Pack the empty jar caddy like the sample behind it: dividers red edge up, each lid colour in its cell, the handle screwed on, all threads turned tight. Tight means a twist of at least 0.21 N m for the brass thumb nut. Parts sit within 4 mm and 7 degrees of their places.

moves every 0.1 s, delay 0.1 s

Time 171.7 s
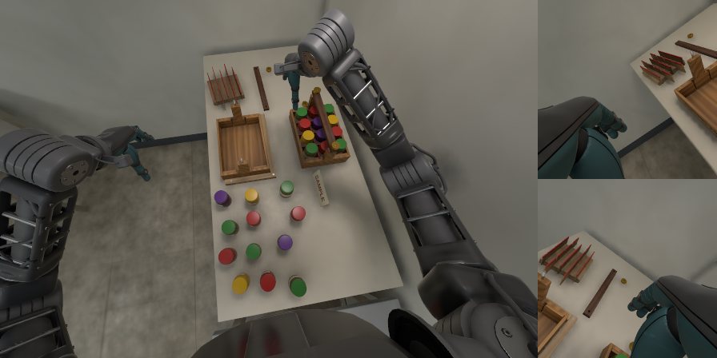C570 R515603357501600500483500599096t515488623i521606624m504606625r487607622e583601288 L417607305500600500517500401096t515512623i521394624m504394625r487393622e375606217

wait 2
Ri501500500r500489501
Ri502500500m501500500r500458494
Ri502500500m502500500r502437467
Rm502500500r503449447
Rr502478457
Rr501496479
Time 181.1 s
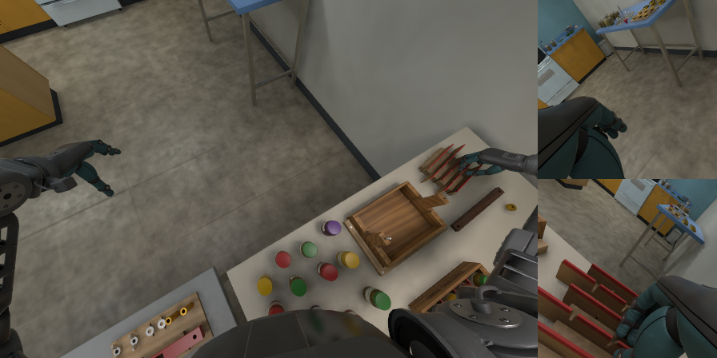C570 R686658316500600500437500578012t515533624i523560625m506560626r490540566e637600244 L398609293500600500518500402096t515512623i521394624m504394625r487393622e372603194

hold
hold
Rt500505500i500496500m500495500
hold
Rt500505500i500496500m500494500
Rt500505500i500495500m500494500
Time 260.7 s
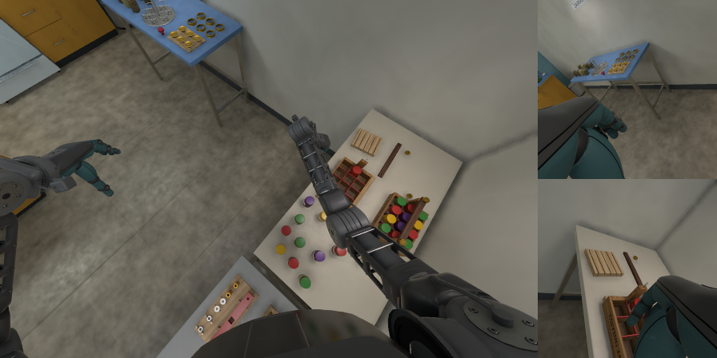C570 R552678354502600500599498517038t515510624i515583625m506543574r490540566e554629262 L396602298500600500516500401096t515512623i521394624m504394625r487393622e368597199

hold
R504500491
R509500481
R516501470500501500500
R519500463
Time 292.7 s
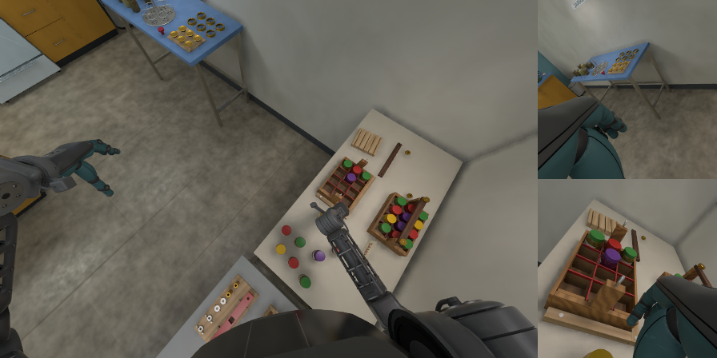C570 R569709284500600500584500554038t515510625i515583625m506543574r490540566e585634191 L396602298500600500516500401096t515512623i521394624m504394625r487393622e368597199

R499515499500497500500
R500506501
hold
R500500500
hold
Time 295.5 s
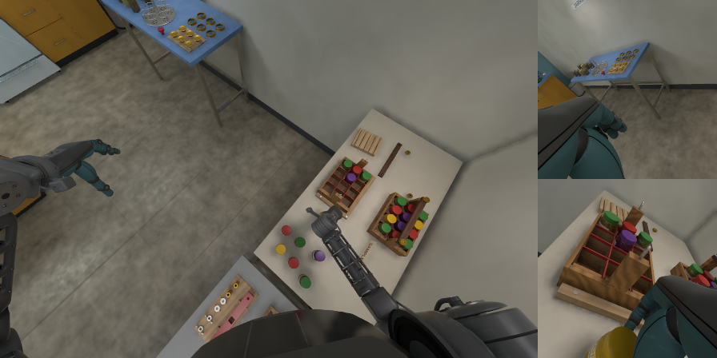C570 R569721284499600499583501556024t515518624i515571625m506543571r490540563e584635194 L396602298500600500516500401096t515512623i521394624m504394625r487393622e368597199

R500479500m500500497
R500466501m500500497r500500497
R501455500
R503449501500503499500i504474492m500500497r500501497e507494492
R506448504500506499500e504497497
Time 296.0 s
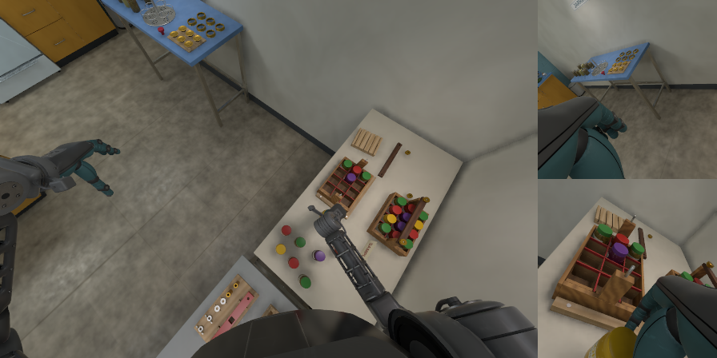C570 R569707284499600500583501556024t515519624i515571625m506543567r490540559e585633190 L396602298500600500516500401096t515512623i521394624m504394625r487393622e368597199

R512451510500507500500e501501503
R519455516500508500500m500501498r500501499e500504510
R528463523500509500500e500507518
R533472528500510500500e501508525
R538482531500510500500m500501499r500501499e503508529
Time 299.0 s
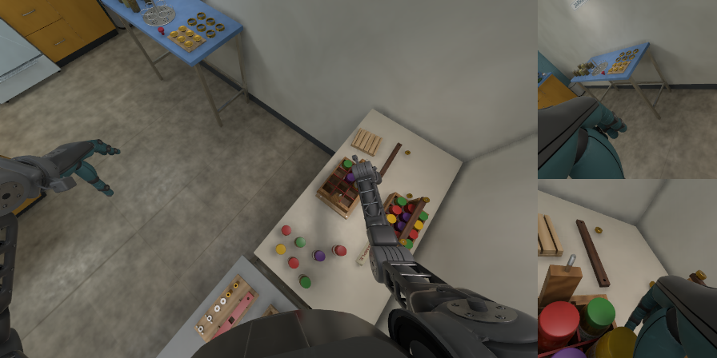C570 R620714325501600499600499508024t515519624i515571625m506545563r490543556e585637237 L396602298500600500516500401096t515512623i521394624m504394625r487393622e368597199

R500510501
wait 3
Rt501514498i502486497
Rt499500500i500499500
Rt500498500i500502500
Rt500496500i500504500
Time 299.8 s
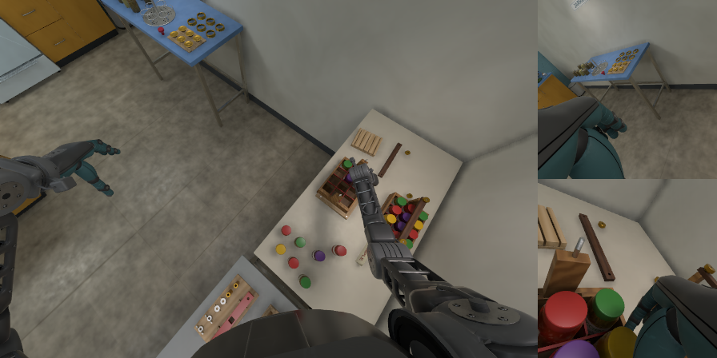C570 R620719325501600499600499508027t515517624i515573626m506545563r490543556e584637239 L396602298500600500516500401096t515512623i521394624m504394625r487393622e368597199

Rt500491500i500511500m500499503r500499503
Rt500491500i500511500m500499506r500499505
Rt500496500i500507500r500499505
Ri500501500m500500506r500499506
R500495500m500500506r500499505e504500498
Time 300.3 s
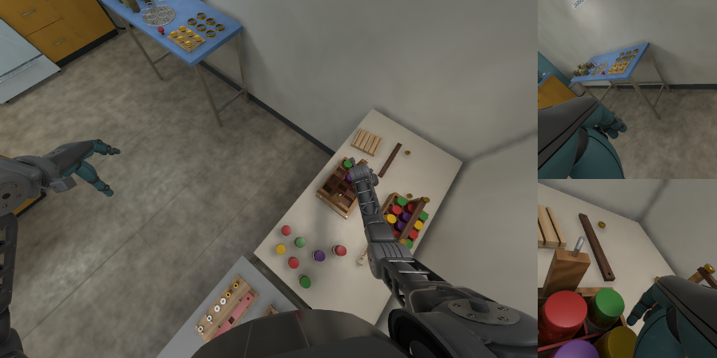C570 R620719325501600499600499508040t515509624i515584626m506544568r490542561e584637239 L396602298500600500516500401096t515512623i521394624m504394625r487393622e368597199

R500486500t500501500r500499504e506500494
R499476495
R495470487m500500501r500500501
R490473475r500500501
R484482463
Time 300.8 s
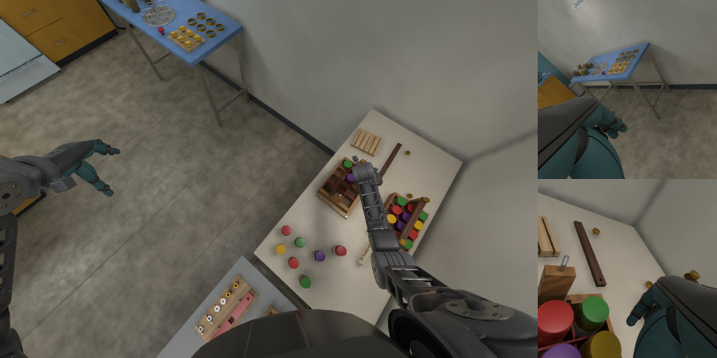C570 R618708322501600500600499508039t515510624i515583626m506544574r490540565e586637233 L396602298500600500516500401096t515512623i521394624m504394625r487393622e368597199

R481492454500501500500
R479498451e497501452
R479500452
R480500453e503493456
R479500453e509488458
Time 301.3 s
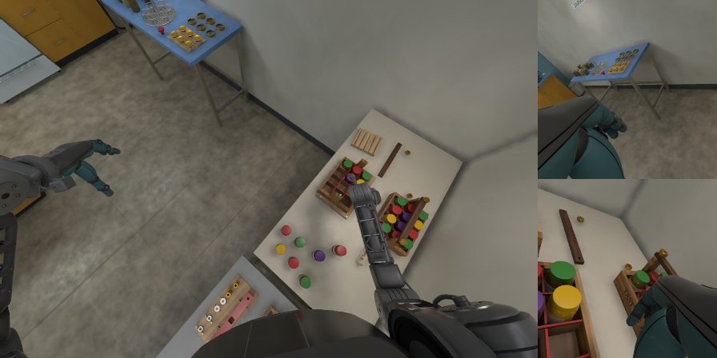C570 R606705295501600500600499507039t515510624i515583626m506544574r490540566e585637204 L396602298500600500516500401096t515512623i521394624m504394625r487393622e368597199

R479500453e506487459
R479501454e501487460
R479501453e508483464
R480500453e509481465
R480500453e502481465
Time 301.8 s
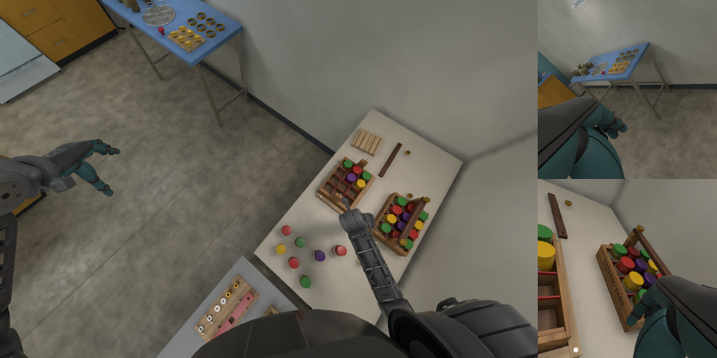C570 R596705273501600500600499507039t515510624i515583626m506544574r490540566e587631187 L396602298500600500516500401096t515512623i521394624m504394625r487393622e368597199

R478501453e498480466
R478502454e505478471
R481505457e509480478
R483511461e504485482
R487516471
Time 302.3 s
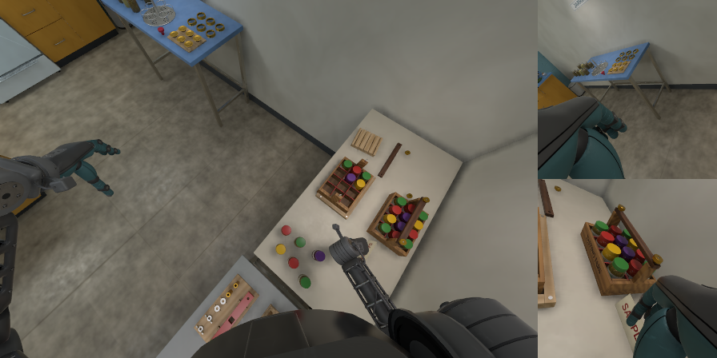C570 R584707247501600500600499507039t515510624i515583626m506544574r490540566e590619169 L396603298500600500516500401096t515512623i521394624m504394625r487393622e368597199

R492517484500500501500
R497513495
hold
R500502500
hold
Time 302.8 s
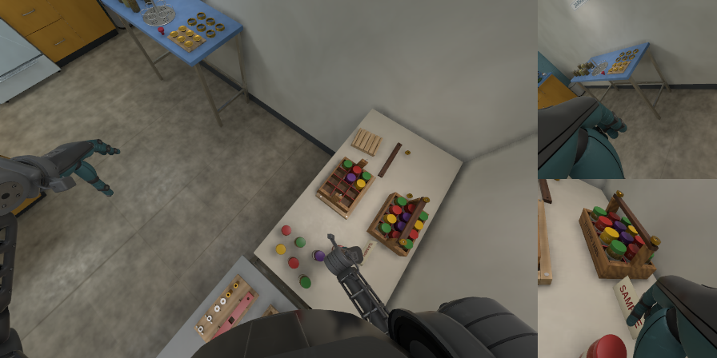C570 R582712242500600500600500507039t515510624i515583626m506544574r490540566e588619168 L396602298500600500516500401096t515512623i521394624m504394625r487393622e368597199

hold
R502505501
R503511501
R503515501
R502516500500500499500
R501514501
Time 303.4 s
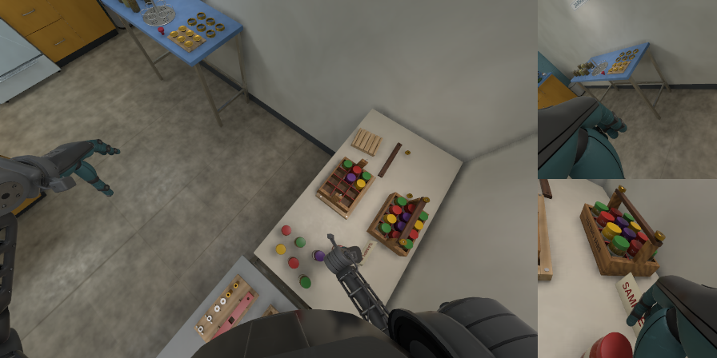C570 R583717242500600500600500507039t515510624i515583626m506544574r490540566e588620169 L396602298500600500516500401096t515512623i521394624m504394625r487393622e368597199

R500511500
R500506500
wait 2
R500500500
Rt500504500i500496500
hold
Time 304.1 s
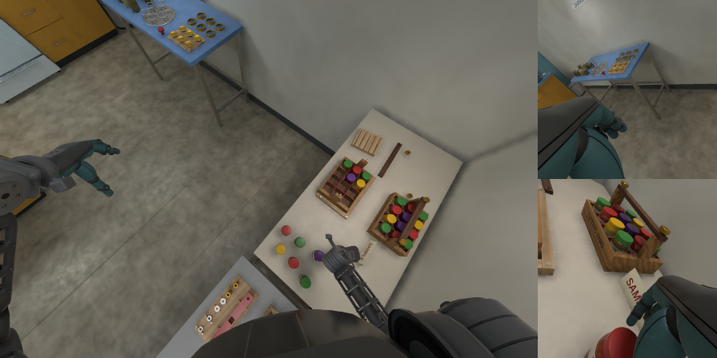C570 R583721242501600500600499507038t515510624i515583626m506544574r490540566e586622171 L396602298500600500516500401096t515512623i521394624m504394625r487393622e368597199

Rt500504500i500496500
Rt500504500i500495500
Rt500504500i500495500
Rt500504500i500494500
R500500500t500498500i500494500
Ri500494500
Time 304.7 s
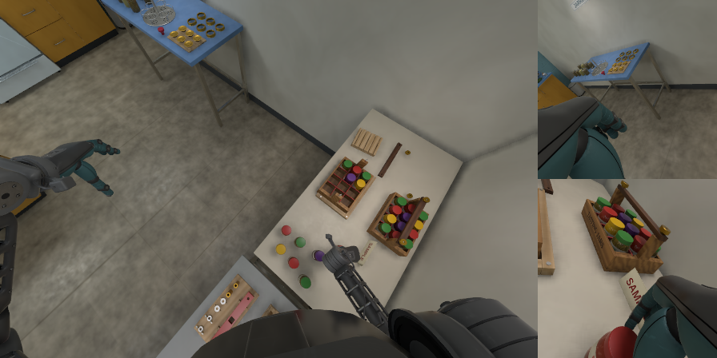C570 R583721242501600500600499507028t515516625i515575626m506544574r490540566e586622171 L396602298500600500516500401096t515512623i521394624m504394625r487393622e368597199

Rt500505500i500494499
Rt501516498i501486497m500500498r500500498
Rt502526495i503478493m500500497r500500497
Rt503527494i504475492m500500497
R500498500t503528493i504473491m500500497r500500497
R500490500m500500497r500500497e505496498
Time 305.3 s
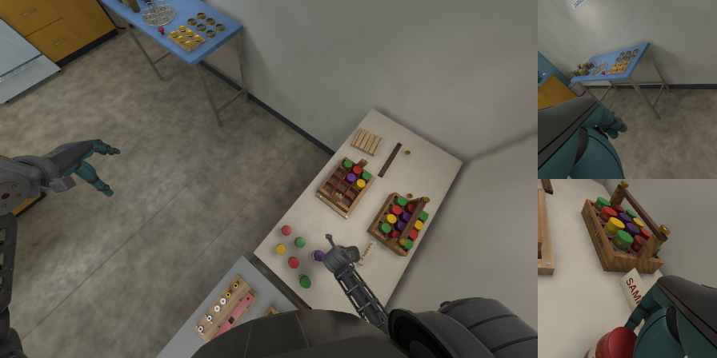C570 R583721242501600500600499507025t515517625i516570626m506544571r490540563e586622171 L396602298500600500516500401096t515512623i521394624m504394625r487393622e368597199

R500480500m500500497e507492495
R501468502m500500497r500500497e508489491
R501458504e508487489
R502452510m500500497r500501497e508489491
R503451516e507494497
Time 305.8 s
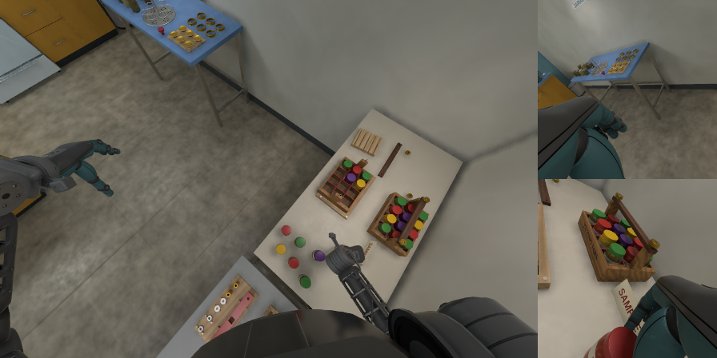C570 R583709243500600500600500507025t515518625i516570625m506544567r490540559e589618168 L396602298500600500516500401096t515512623i521394624m504394625r487393622e368597199

R504455525m500500497r500501498e505502505
R505460532e503510514
R505467539e502518523
R506473543m500501499r500501499e501523531
R507479547500500501500e500525537
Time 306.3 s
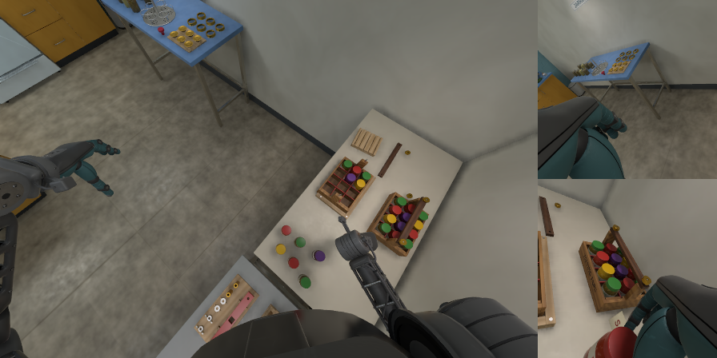C570 R585686257501600500600499507025t515518625i516570625m506544563r490542557e592620172 L396602298500600500516500401096t515512623i521394624m504394625r487393622e368597199

R507484549e499525542
R507489551e498523546
R507492551e497520548
R508495551e497517548
R508498551e497513548
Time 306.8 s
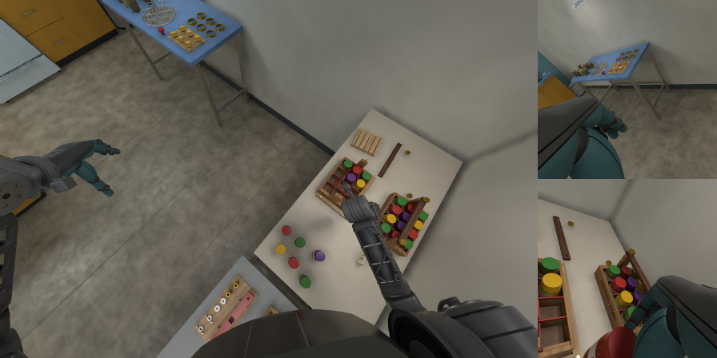C570 R589679284500600500600500507025t515518625i516570625m506545562r490543556e591633195 L396602298500600500516500401096t515512623i521394624m504394625r487393622e368597199

R508499552e497510548
R507499552e496506548
R507500552e495503547
R507501551e494500546
R507504551e494498546
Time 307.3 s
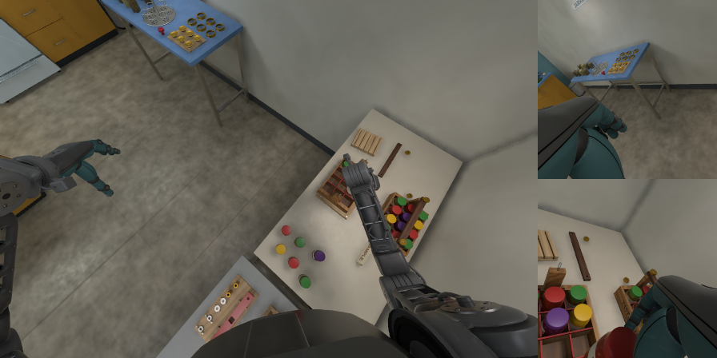C570 R594678314500600500600500507025t515518625i516570625m506545562r490543556e589637226 L396602298500600500516500401096t515512623i521394624m504394625r487393622e368597199

R507508550
R507515548
R505522545501499501500
R504529535
R503533523
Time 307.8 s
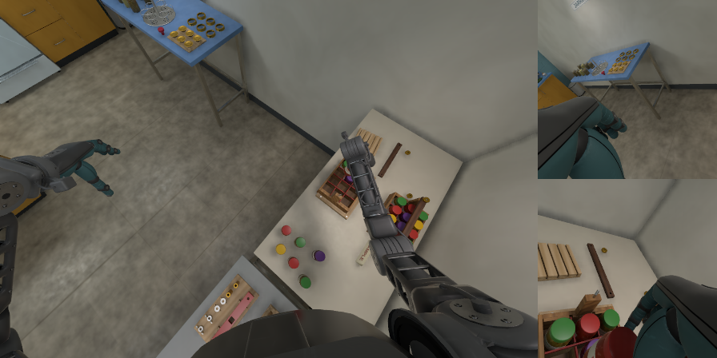C570 R598686339500600500600500508025t515518625i516570625m506545562r490543556e584634248 L396602298500600500516500401096t515512623i521394624m504394625r487393622e368597199

R501530511
R499522504
R500511500
hold
hold
